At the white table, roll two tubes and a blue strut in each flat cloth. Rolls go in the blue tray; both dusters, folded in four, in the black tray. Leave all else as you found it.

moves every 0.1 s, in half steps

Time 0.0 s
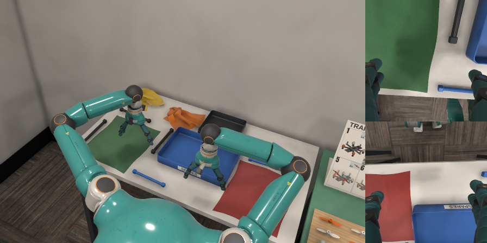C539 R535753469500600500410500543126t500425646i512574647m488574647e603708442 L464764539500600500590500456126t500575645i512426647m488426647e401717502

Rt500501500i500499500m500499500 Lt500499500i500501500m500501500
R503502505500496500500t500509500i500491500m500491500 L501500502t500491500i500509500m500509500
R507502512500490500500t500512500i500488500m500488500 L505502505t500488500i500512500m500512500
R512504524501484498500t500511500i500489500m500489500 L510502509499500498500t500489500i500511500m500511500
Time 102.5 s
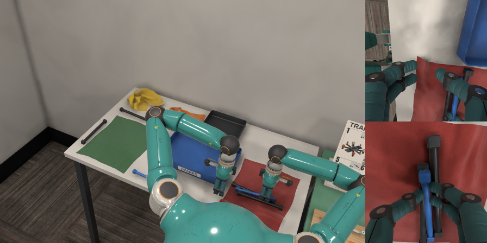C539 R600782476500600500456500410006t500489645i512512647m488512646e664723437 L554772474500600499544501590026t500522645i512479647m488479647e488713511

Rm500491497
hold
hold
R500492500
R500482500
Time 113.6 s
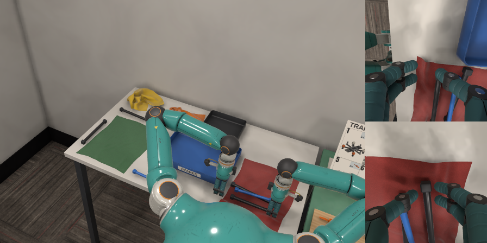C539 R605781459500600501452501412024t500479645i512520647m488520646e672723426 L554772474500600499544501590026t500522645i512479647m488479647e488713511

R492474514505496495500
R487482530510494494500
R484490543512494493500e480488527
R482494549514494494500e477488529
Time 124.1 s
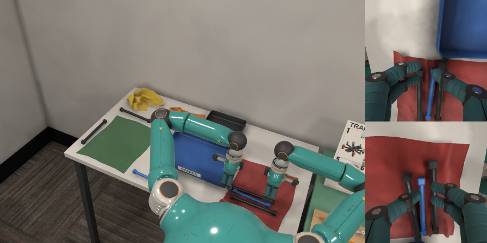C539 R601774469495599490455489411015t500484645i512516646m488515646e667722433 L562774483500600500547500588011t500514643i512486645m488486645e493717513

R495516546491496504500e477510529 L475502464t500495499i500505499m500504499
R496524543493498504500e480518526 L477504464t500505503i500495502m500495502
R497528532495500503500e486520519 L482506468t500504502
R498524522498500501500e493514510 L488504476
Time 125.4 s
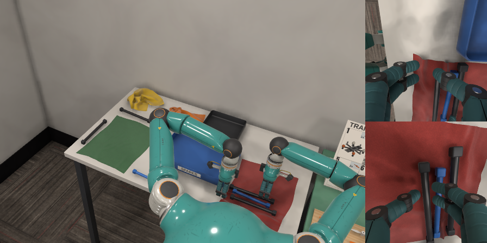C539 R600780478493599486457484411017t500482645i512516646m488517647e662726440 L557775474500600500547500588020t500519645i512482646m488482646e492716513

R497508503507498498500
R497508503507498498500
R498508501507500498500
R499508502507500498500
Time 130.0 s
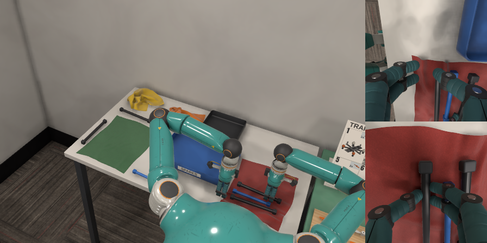C539 R606785478497600494454493412008t500487645i512513646m488512646e666728435 L557775474500600500547500588020t500519645i512482646m488482646e492716512

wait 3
Ri500489496m500490496
Rt500509496i500493497m500494497
Rt500501499i500499499m500500499
Rt500496500i500503500m500504500
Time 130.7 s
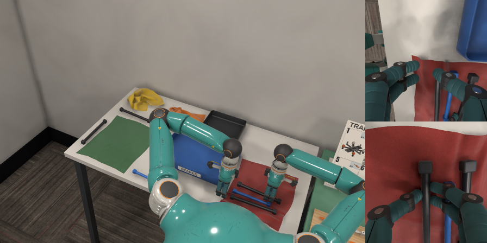C539 R606785478497600494454493412010t500486645i512513646m488513646e666728435 L557775474500600500547500588020t500519645i512482646m488482646e492716513

Rt500496501i500504501m500504501
Rt500496501m500504501
Rt500498500i500502500
Rm500501500
hold
Rt500501500
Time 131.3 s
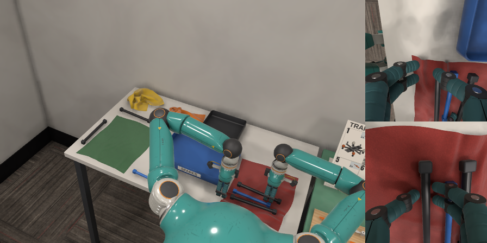C539 R606785478497600494454493412018t500482645i512517646m488517647e666728435 L557775474500600500547500588020t500519645i512482646m488482646e492716513

hold
R500498500t500499500i500501500m500501500
R500484500502500501500 L502502499
R500470500e501480496 L505504495
R501462498502500499500m500501500e499472496 L510506493500498500500e515496500
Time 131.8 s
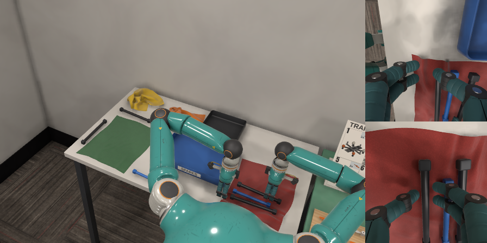C539 R606781478497600495454494412019t500481645i512518646m488517647e666726435 L558776474500600500547500588020t500519645i512482646m488482646e493716513

R500462494502502499500 L512508493
R496470478504502499500 L512508493
R488482461505502497500 L513510491
R482488445505504497500 L513508491
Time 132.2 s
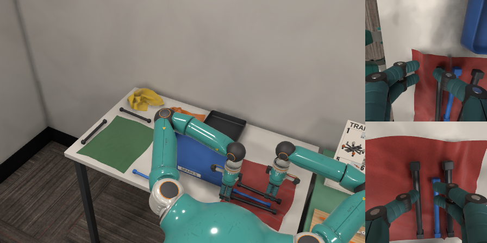C539 R604776472499600498452498412020t500481645i512518646m488518647e667722433 L560778472500600500546500589020t500519645i512482646m488482646e497716513

R479492436503504497500 L510508493500498500500
R480496438502504499500 L511508491
R483504443e506486487 L513510491
R486514448500504500500e505492491 L512510493
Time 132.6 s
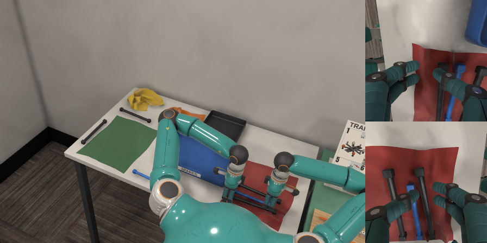C539 R600776459500600501450500414020t500481645i512518646m488518647e669719430 L563780470500600500546500589020t500519645i512482646m488482646e501717513

R486522452500504500500 L512508493500498500500
R490524464500504500500 L510506494
R493520475 L507504496
R496510486
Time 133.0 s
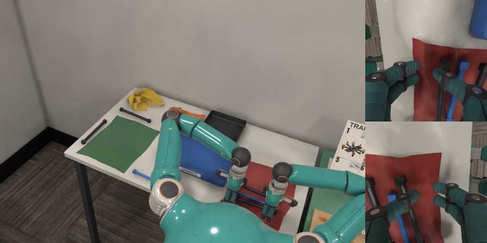C539 R598780452500600501448501415020t500481645i512518646m488518647e669720429 L565781469500600500545500589020t500519645i512482646m488482646e504718513

L500500500
hold
hold
R499506502m500499500 L505506497t500499500
R499510504 L509512492t500500501i500501500m500501500
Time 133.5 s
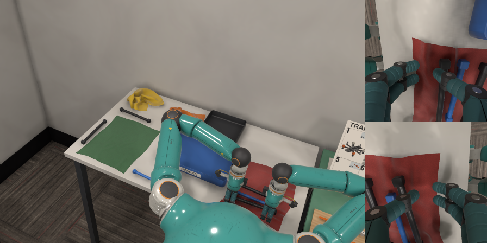C539 R598781452500600501448501415020t500481645i512518646m488518647e669721429 L565781469500600500545500589020t500519645i512482646m488482646e504718513

R499512504498498499500 L511516491t500500501
R498514501498496499500 L510516493t500501500
R498514501 L510514493t500500499
R499512502500498500500 L510512493
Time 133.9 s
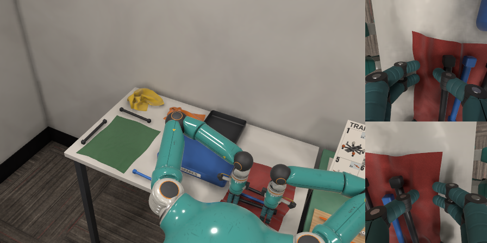C539 R598783452500600500449500414019t500481645i512518646m488517647e669723431 L567784467500600500545500589019t500519646i512483646m488483646e508720513

R499506502 L507508496
L502504499
hold
R500500500
hold
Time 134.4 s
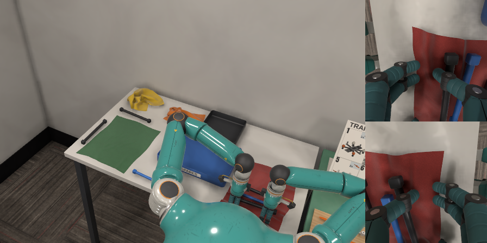C539 R598784453500600500450500414019t500481645i512518646m488517647e669723431 L568785467500600500545500589019t500519645i512483646m488483646e509721513

R500504500 L500504500
R500510500 L500508500
R500512500 L500510500
R500510500 L500510500
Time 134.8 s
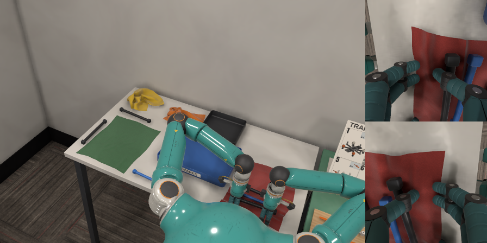C539 R598786453500600500450500414019t500481645i512518646m488517647e669724431 L568787467500600500545500589019t500519645i512483646m488483646e510722513

R500508500 L500508500
R500508500m500501500 L500506500
R500506500t500501500 L499506502i500499501m500499501
Lt500500501
Rt500500501
R500504500t500503500i500498500m500498500 L499504502t500497499i500502500m500502500
Rt500505498i500496499m500496499 Lt500495498i500503499m500503499
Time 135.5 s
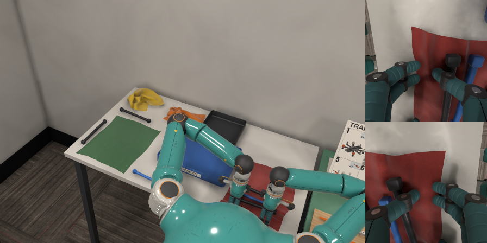C539 R598786453500600500450500414016t500483645i512517646m488516646e669725431 L568787467500600500545500589016t500517645i512484646m488484646e510722513

Lt500497499
Rt500502500i500498500m500498500 Li500501500m500501500
Rt500499501i500500501m500500501 Lt500502501i500499501m500499501
Rt500498501i500501501m500501501 L500502500
hold
Rt500501500i500499500m500499500 Lt500499500i500500501m500501500
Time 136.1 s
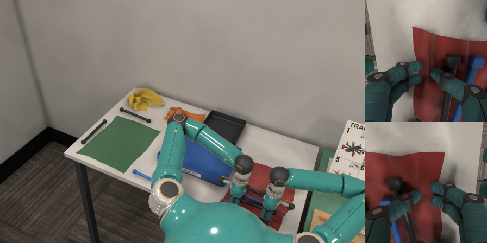C539 R597786453500600500450500414011t500485644i512514646m488513646e669725431 L568787467500600500545500589013t500516645i512486646m488486646e510722513

R501504502t500509497i500493498m500493498 L501504502t500491497i500506498m500506498
R503504505t500517492i500487495m500487495 L503504505t500482492i500513495m500513495
R505504505t500522489i500483493m500483493 L504504507t500478488i500517492m500518492
R505502505i500486494m500486494 L504502507t500483491i500514494
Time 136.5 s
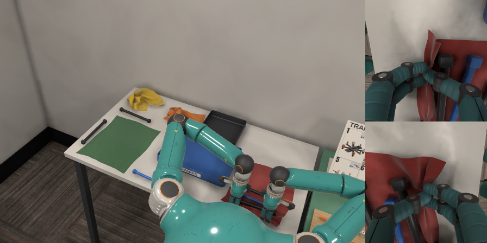C539 R598787454500600500450500414000t500500638i512502642m488503642e669725431 L569788468500600500545500589000t500505640i512494643m488494643e510722513

R505502505t500511495i500489496m500489496 L502502507i500512495m500512495
R503504505 L502502507
R503504505t500510495m500489495 L501504504i500512495m500513495
Rt500511495i500491496m500488495
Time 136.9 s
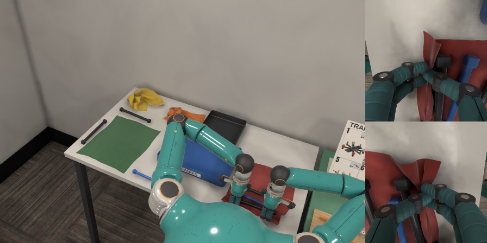C539 R598787454500600500450500414000t500501639i512501642m488502643e669725431 L569788468500600500545500589000t500504641i512495643m488494643e509723513

R502506501500500500500t500511494i500490495 L499506502i500512495
Rt500511494m500487494 Lt500485492i500513494
R502504501t500512493i500489495 L499504502
hold
Rm500487494 Lm500513494
Ri500489494m500486494
hold
Rt500513492m500486493
Ri500489494
R502504501 L499504502
R501502502 L499502502
R501498502 L499498502
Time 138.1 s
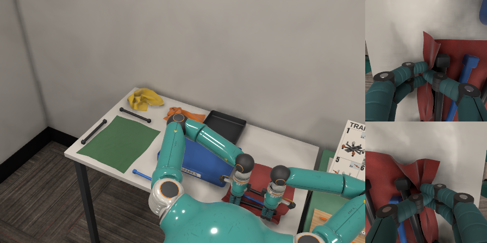C539 R599786455500600500450500414000t500501640i512500643m488502644e669725431 L569788468500600500545500589000t500504641i512495644m488494644e509723513

R501494502 L499494502m500514494
R502492501 L501490502
R502492501i500488494 L501490502
R500492500 L500492500t500484491
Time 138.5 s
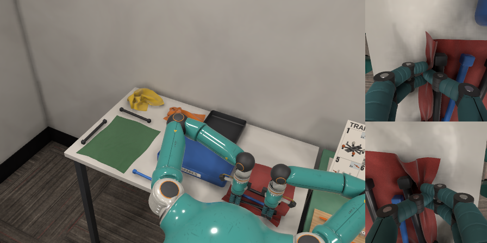C539 R599785455500600500450500414000t500502640i512500643m488499643e669724430 L569786469500600500545500589000t500504641i512495644m488495644e509722513

R499494502 L500494500
Rm500488494 Li500514494
Lm500514493
hold
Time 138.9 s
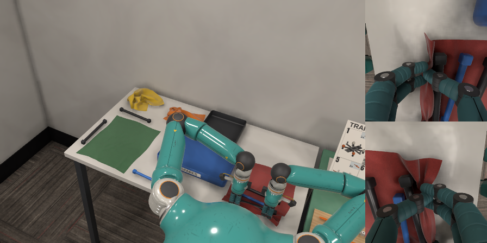C539 R599784455500600500450500414000t500502640i512500643m488499643e669724430 L569786469500600500545500589000t500504641i512495644m488495644e509721513

Rt500513493 Li500514493
Rt500513492
hold
R502498501t500514492i500487493m500488493 L500498500
R502494501498500501500 L500494500498502501500
R501488502 L501488502
R502484507497500503500t500514491m500487493 L503484505496500501500
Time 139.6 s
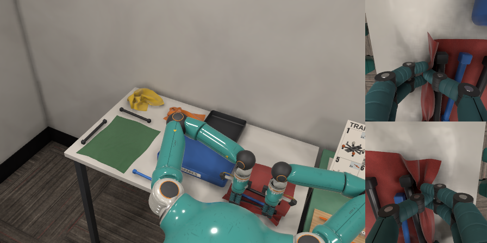C539 R599783455499600499450499414000t500503640i512500643m488499643e669723430 L569784469499600499546501589000t500504641i512495644m488495644e509721513

R504482509495500503500 L504482507495500503500
R504484509495498503500 L506484510495500503500
R504486509495498503500i500486493 L506486510495500503500
R506488510495500505500 L505486512493502504500
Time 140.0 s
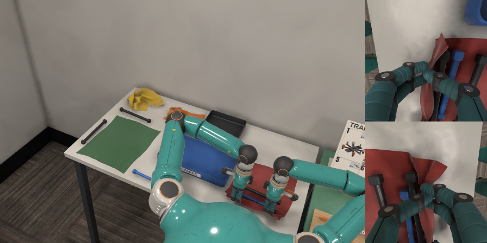C539 R600779457497600495451494413000t500503640i512500644m488499644e670722429 L570781471498600495545505589000t500504641i512495644m488495644e508720513

R509488513493500504500 L507488512493502504500
R510490515493498504500 L508490515493500504500
R510492517493498504500 L510492517493502504500
R510494517493498502500 L510494517493502504500
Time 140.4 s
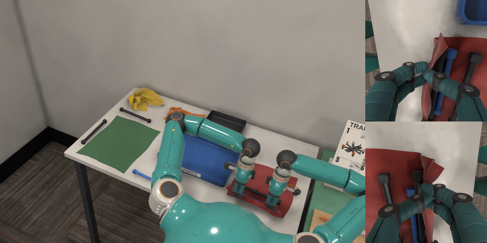C539 R602777460494599490452488413000t500503640i512499644m488499644e670723429 L572778474494599490546512588000t500504641i512495644m488495644e508720513

R510496515493498502500 L512496518493500504500
R510498515493500504500 L510498517493500504500
R510500517492500506500 L510498517493500504500
R510500517492500506500 L510500517491500504500
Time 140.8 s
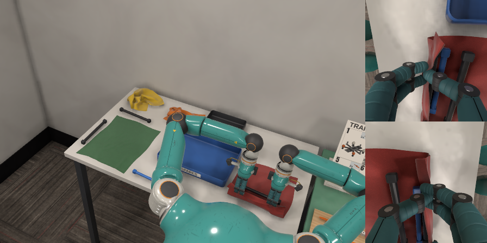C539 R604776463491598484453482414000t500503640i512499644m488499644e670724430 L574778478491598484546518587000t500504641i512495644m488495644e509722513

R510500517491500504500 L510500517491500504500
R510500517491500504500 L510500517493502504500
R510502517493500504500 L510500517493502504500
R510502515493500504500 L512502518491500504500
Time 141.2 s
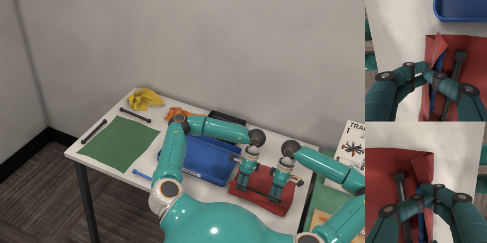C539 R605776467488597478453475415000t500503640i512499644m488499644e669726431 L576778481489597479546524585000t500504641i512495644m488495644e511723513

R510502517490500506500 L511502520490500506500
R510502517490500506500e493500509 L509500519492500506500
R510502515493500504500 L508500515493500504500
R507500512495500503500 L507502512495500503500
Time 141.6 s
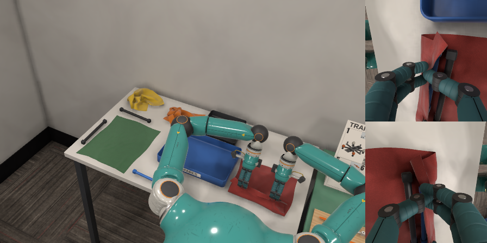C539 R608777470484594472455467417000t500503640i512499644m488499643e668726433 L578778485485595471545533583000t500504641i512495644m488495644e513725513

R504500507 L506502508498500501500
R503500503498500499500
hold
hold
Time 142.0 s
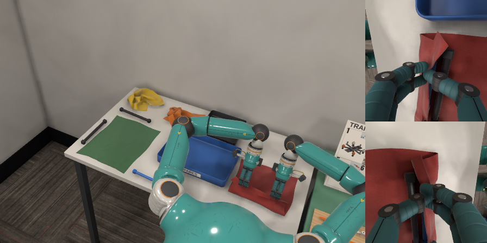C539 R608777471483594470455465418000t500503640i512499644m488499643e667727433 L579778486484594470545534583000t500504641i512495644m488495644e514726513

hold
R501502504499500502500 L501500504498500501500
R504502507497500503500 L504500509493500502500
R507502510493502504500 L507502512491500504500
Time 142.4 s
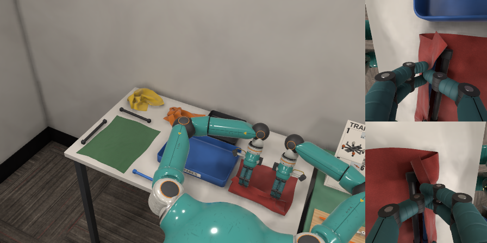C539 R609777472482593469455464418000t500503640i512499644m488499643e667727434 L580778487483593468544536582000t500504641i512495644m488495644e515726513

R509504513490502506500m500487493 L508502515490500506500
R508506515490502506500 L508504517490502506500
R508506515490502506500 L510506517490502506500
R508504515490500506500 L510506517490500506500
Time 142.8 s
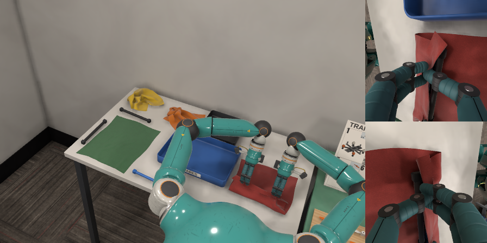C539 R611778475477590462456455422000t500503640i512499644m488498643e666730436 L582779490479589461543545578000t500504641i512495644m488495644e518728512

R509506513490500506500 L508504515490500506500
R509508513491502504500 L508506515491500504500
R507510512491500504500 L508508515493500504500
R507510512493500504500 L509510513492500506500e521504493
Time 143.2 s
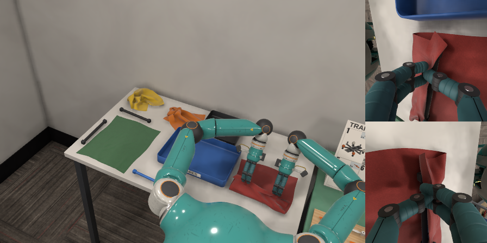C539 R612779478474586455457449426000t500503640i512499644m488498643e663732439 L583780493475586455541552575000t500504641i512495644m488495644e522731511

R506508510493500504500 L507508510493500504500e516498494
hold
R502500501500500500500
hold
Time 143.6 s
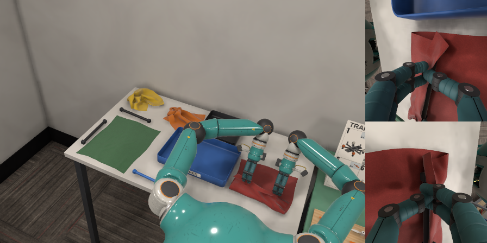C539 R613780479473584454458446427000t500503640i512499644m488498643e662733440 L584781494474584452540554574000t500504641i512495644m488495644e525730511

R500500500500500500500t500511494i500489495m500490495
Rt500505497i500495498m500495498
Rt500499500i500499500m500500501 L501502502
Rt500493503i500504502m500505502 L505506505498500501500e509496496
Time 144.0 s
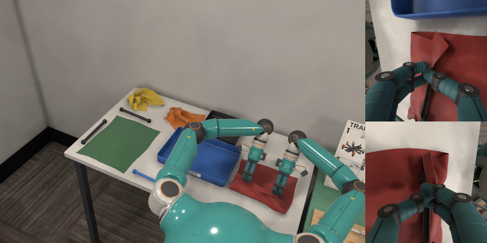C539 R613780479473584453458446427000t500501641i512500645m488499645e662733440 L584781495474584452540554574000t500504641i512495644m488495644e525730511

Ri500504502m500505502 L506508508e514494496
Rt500494502 L506508508498502501500e512496495
Rt500496502i500502501m500502501 Le511496497
Rt500505497i500494497m500495497 L501502502
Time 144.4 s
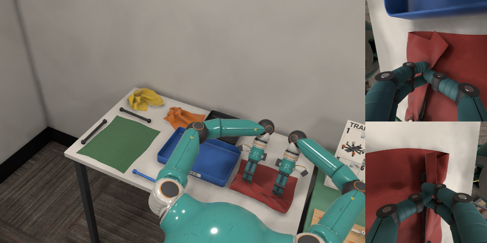C539 R613780479473584453458446427000t500500641i512501645m488500645e662733440 L585783496473583451540556573000t500504641i512495644m488495644e527729510

Rt500514492i500487493m500488493
Rt500516490i500485491m500486491
Rm500486492
hold
Rt500514491 Lt500484491
Rt500505496i500496497m500497497 Lt500491496i500507497m500507497
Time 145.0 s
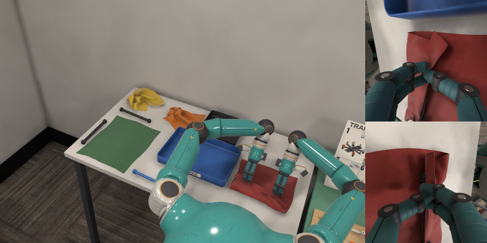C539 R613780479473584453458446427000t500502640i512499644m488498643e662733440 L585783496473583451540556573000t500504642i512495644m488495644e527729510

Rt500489502i500510501m500511502 Lt500505502i500495501m500496501
Rt500479504i500518503m500518503 Lt500513503i500488502m500489502
Rt500479505i500518504m500519504 Lt500515504i500487502m500488502
hold
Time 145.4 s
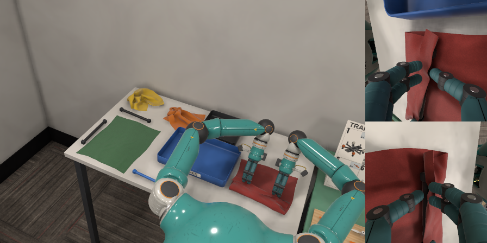C539 R613780479473584453458446427012t500485644i512514647m488514646e662733440 L585783496473583451540556573014t500516645i512485646m488485646e527729510

Ri500507501 Lt500504501i500496501m500496501
Ri500502500
Rm500501500 Li500501500
Rm500499500 Li500501500
Rt500501501m500499500
Ri500499500
hold
R501498502t500497500i500503499m500503499 L502498501t500504500i500496500m500497500
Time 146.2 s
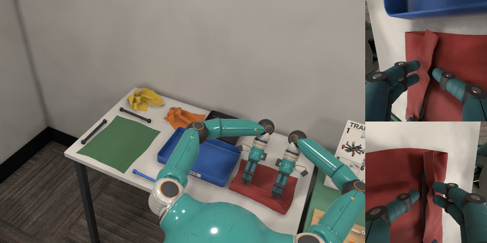C539 R613780479473584453458446427019t500481646i512518647m488518647e662733440 L585783496473583451540556573018t500518645i512483647m488482647e527729510

R504494509 L506494508
R510490517e492480506 L510488517502498499500m500497500
R515488527502500499500m500502500e486470513 L513484527505498497500
R519484535507500496500 L514482531510500494500
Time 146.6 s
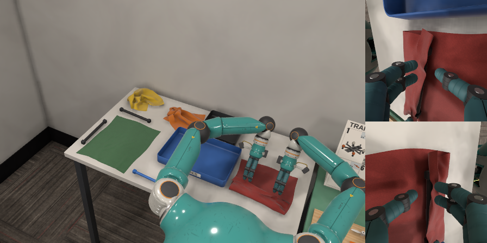C539 R615778483473585454458447427025t500478646i512521646m488520646e661730441 L587780499474584453540554574026t500522646i512479647m488479647e529728509

R521484537513500491500 L515482534517500492500
R521486535520500489500 L513482533522498490500
R519488535525500486500 L512484530522498488500
R520488533525500486500 L512486530522498488500
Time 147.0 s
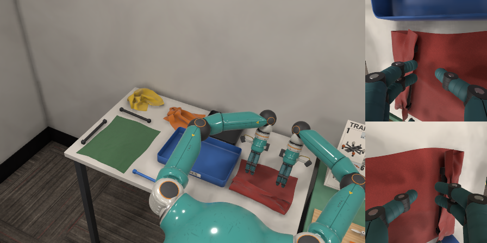C539 R619775491480592465454460420026t500478646i512521646m488521646e659726442 L590777507481592465543540581026t500522646i512479647m488479647e529723508

R519490535525500486500 L512488530524498488500
R519494535523500486500 L510492530524498488500
R519498535523500486500 L512496530524500488500
R521502537522498488500e504484495 L513502533524498488500
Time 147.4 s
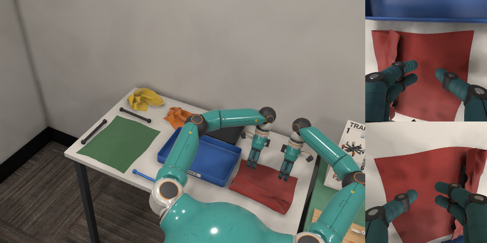C539 R624774498490598482451479415026t500478646i512521646m488521646e660723441 L593775514490598481545521587026t500522646i512479647m488479647e526719509

R523508538522498488500 L515508535522498488500
R521512537522498488500 L513512535522498488500
R517514530519498491500 L511512528519498491500
R510512522512498493500 L507510519512498493500
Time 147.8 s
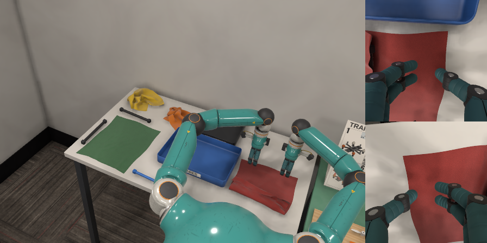C539 R628776506498600497452496413026t500478646i512521646m488521646e660722440 L596778521498600497545504589026t500522646i512479647m488479647e523719510

R505506512507500496500 L506504510507500496500
R501502504 L501502504
hold
hold
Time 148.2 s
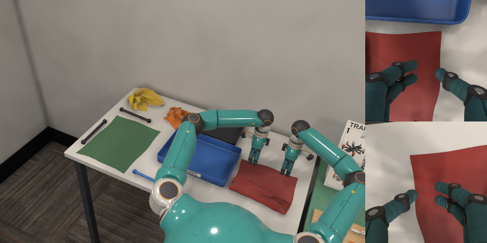C539 R629777508500600500452500412026t500478646i512521646m488521646e660722440 L597778522500600500545500589026t500522646i512479647m488479647e523719510

R500504500t500501500 L500504500t500499500i500501500m500501500
R500510500t500504499i500498500m500498500 L498510501t500496499i500504499m500504499
R500516500t500501500m500499500 L495518503500498500500t500499500i500501500m500501500
R500520500t500503499m500498500 L495522505t500499500
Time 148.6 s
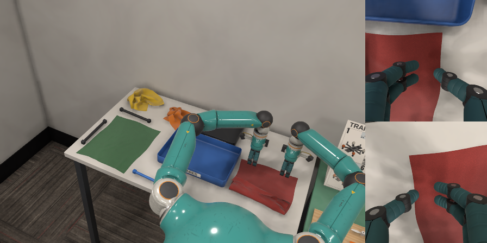C539 R629779508500600500452500413022t500480645i512520646m488520646e661723440 L596780523500600500545500589022t500520645i512481646m488481646e522720510

R499524502t500499500m500499500 L495522505500498500500
R498522501 L495520503
R498518501 L497518503
R500512500 L497514503
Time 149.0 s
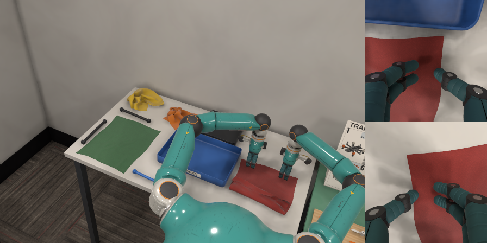C539 R629784508500600500452500412022t500480645i512519646m488519646e661726441 L595785524500600500544500590023t500520645i512481647m488481647e521722511

hold
hold
R500500500 L500500500500498500500
hold
